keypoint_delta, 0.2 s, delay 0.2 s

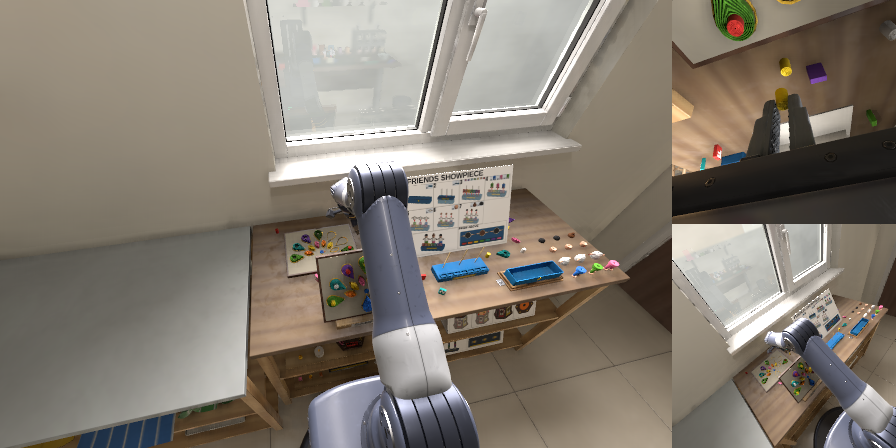R 109 705 656, 38 92 9, -19 -1 98, 12. Base. Camera 785, 0 71 71, 100 0 0

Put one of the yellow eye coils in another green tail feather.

R390503520510495524504495512 B500500500
